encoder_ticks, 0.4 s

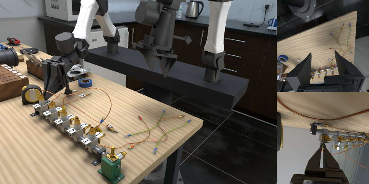R joints 24 50 92 -36 92 0, 652 -49 65, 89 35 -28, -37 93 -1, 5. L joints 19 6 103 58 90 1, 355 199 149, 21 -7 -97, 31 95 0, 75. Camera 1013 584 419, -74 -52 -43, -60 80 6
2316,2615,3094,1643,3093,2048,5,2263,2119,3223,2703,3074,2057,75

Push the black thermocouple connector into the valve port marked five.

2316,2576,3096,1634,3098,2048,0,2263,2119,3223,2703,3074,2057,75
